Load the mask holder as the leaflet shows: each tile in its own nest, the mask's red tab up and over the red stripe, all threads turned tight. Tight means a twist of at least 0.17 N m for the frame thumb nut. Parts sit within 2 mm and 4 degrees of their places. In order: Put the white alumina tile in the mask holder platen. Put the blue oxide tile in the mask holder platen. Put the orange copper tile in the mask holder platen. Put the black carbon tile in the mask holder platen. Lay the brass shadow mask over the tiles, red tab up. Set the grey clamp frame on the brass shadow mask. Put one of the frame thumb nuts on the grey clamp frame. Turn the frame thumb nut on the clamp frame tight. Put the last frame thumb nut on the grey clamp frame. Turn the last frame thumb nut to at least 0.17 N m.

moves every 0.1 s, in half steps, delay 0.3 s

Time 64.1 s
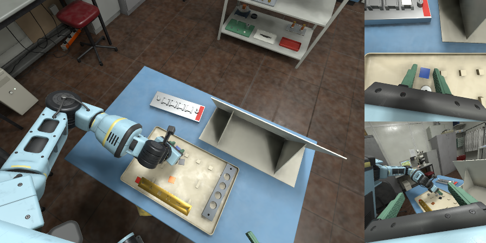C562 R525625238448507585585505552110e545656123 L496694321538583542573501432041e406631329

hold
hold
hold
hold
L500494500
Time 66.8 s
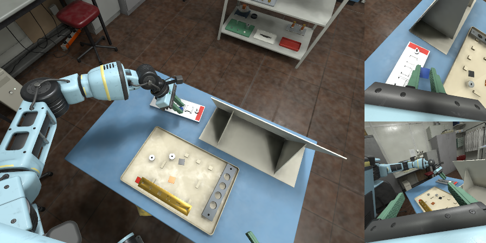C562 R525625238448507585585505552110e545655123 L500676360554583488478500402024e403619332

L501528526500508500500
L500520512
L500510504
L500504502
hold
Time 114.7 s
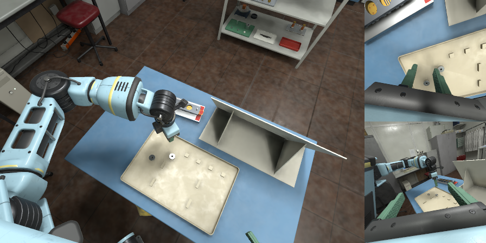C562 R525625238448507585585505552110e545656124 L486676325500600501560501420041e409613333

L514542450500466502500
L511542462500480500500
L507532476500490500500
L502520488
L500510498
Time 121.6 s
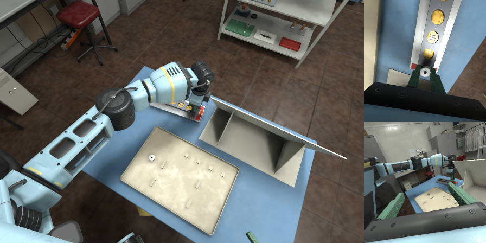C562 R525625238448507585585505552110e545656124 L516683364499600501538499593024e452619323

L498504502
hold
hold
L500502502500544502500
L500502502500590500500
L500500502500606500500
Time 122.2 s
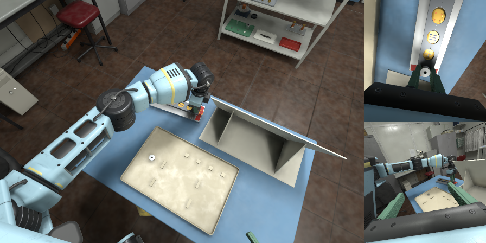C562 R525625238448507585585505552110e545656124 L516684364499600501538500593024e452619322

L500500502500608500500
L502500502502608500500
L502500502500608500500
L502500502500608500500
L502500502500608500500
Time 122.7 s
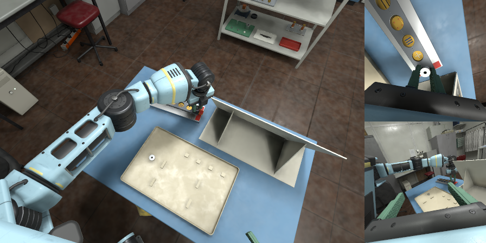C562 R525625238448507585585505552110e545656124 L517684365498600501597501524024e453619322

L502500500500608500500
L502500500500608498500
L502500500500608498500
L500500500500608500500
L500500500500608500500
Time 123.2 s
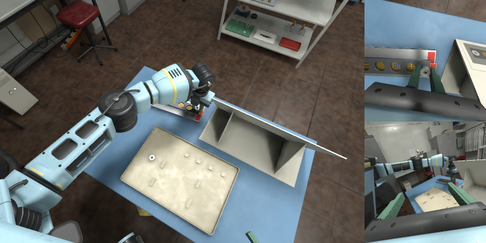C562 R525625238448507585585505552110e545656124 L517684365498600501571502430024e454619322

L500500500500600500510
L500500500500562500500
L500500500500522500500
hold
L500500500500492500500
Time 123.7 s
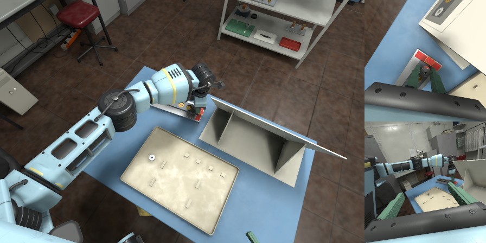C562 R525625238448507585585505552110e545656124 L517684364498600502492501400034e453619322

L500500500500452500500
L498500500500412500500
L498502500500394500500
L500500500500390500500
L502500500500388500500
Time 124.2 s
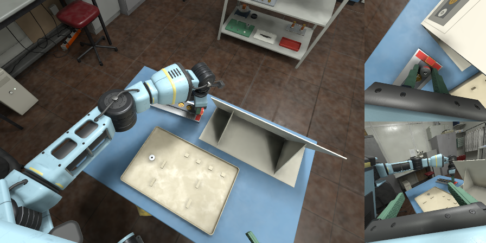C562 R525625238448507585585505552110e545656124 L517684364498600501524502403034e453619322

L500500500500390500500
L500500500500390500500
L500500500500392500500
L500500498500390500500
L500500500500390500500e498494502
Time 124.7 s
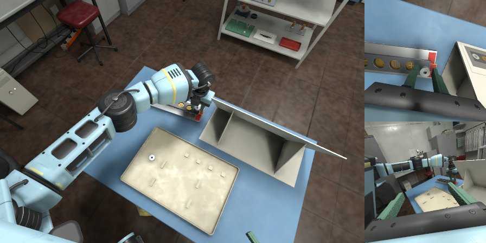C562 R525625238448507585585505552110e545656124 L517684365498600501596502472034e453619322

L500500500500390500500
L500500500500390500500
L500500500500390502500
L498500500500396502500
L500500500500436500500
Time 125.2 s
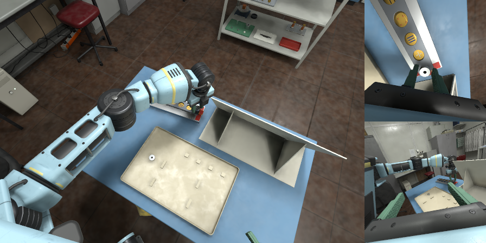C562 R525625238448507585585505552110e545656124 L517684364499600501574500568034e453619322

L500500500500478500500
L500500500
hold
L500500500500502500466
hold
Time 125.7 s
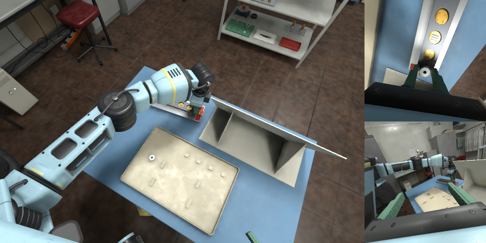C562 R525625238448507585585505552110e545656124 L517684364498600501532500595034e453619322

hold
hold
L500500502500506500500
L500500502500546500500
L500500502500588500500
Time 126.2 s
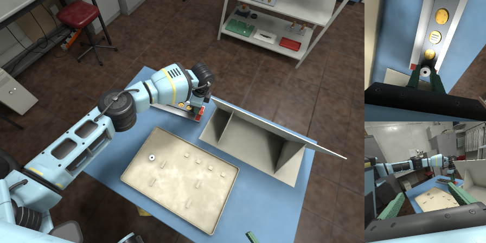C562 R525625238448507585585505552110e545656124 L517684364498600501533500595024e453619322

L500500502500606498500
L500500502500610498500
L500500502500612500500
L500500502502610500500
L500500502500610500500
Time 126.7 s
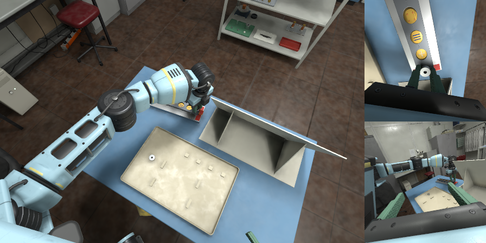C562 R525625238448507585585505552110e545656124 L517684364499600501588501547024e453619322

L500500502500612500500
L500500500500610498500
L500500502500610498500
L500500502500610500500
L500500502500610500500
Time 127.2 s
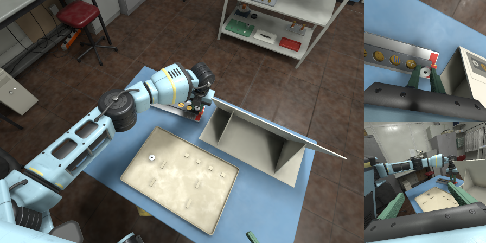C562 R525625238448507585585505552110e545656124 L517684364498600501585502448024e453619322

L500500500500610500500
L500500500500602500510
L500500502500564500509
L500500500500522500500
hold
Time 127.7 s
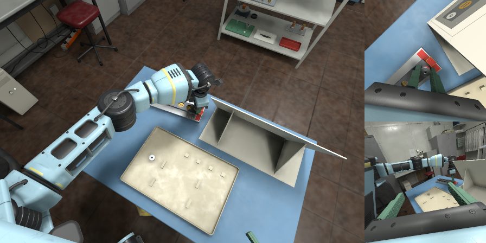C562 R525625238448507585585505552110e545656124 L517684364498600501501501400028e453619322

L500500500500492500500
L500500500500454500500
L500500500500414500500
L500500500500394500500
L500500500500390500500
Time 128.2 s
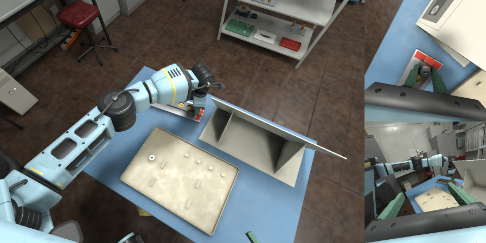C562 R525625238448507585585505552110e545656124 L517684364498600501506502400033e453619322

L500500500500390500500
L500500500500392500500
L500500500500390500500
L500500500500390500500
L500500500500390500500
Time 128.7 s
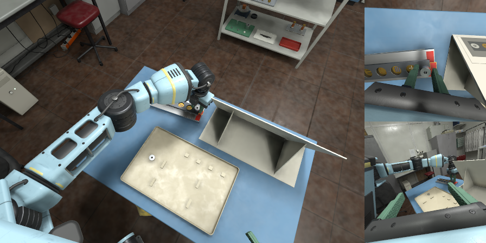C562 R525625238448507585585505552110e545656124 L517684364498600501588502452033e453619322

L500500500500390500500
L500500500500390502500
L500500500500388502500
L500500498500390500500e500494502
L500500500502398500500
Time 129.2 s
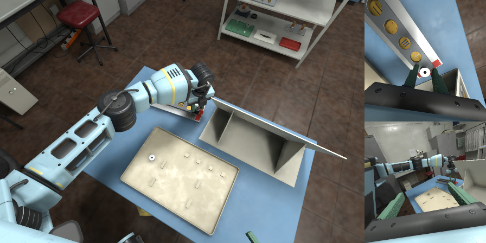C562 R525625238448507585585505552110e545656124 L517684365498600501586501552033e453620322

L500500500502438500500
L500500500500478500500
hold
hold
L500500498500502500467
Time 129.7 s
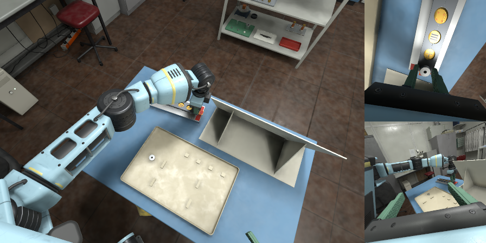C562 R525625238448507585585505552110e545656123 L517684364498600502532499595033e453619322

hold
L500500500500500500500
hold
L500500502500508500500
L500500502500546500500
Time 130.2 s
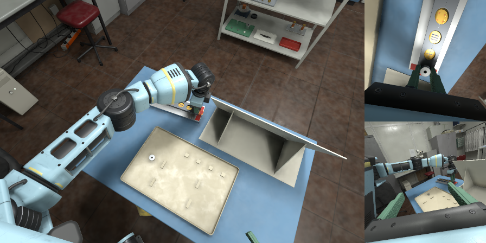C562 R525625238448507585585505552110e545656123 L517684364498600501533499595024e453619322

L500500502500586500500
L500500502500606500500
L500500502500610500500
L500500502500612500500
L500500502500610500500
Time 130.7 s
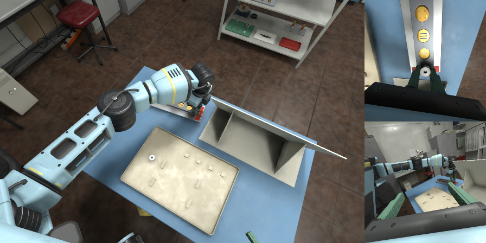C562 R525625238448507585585505552110e545656123 L517684364498600501576500565024e453619322

L500500502500610500500
L500500502500610500500
L500500502500612500500
L500500502500610500500
L500500502500610500500
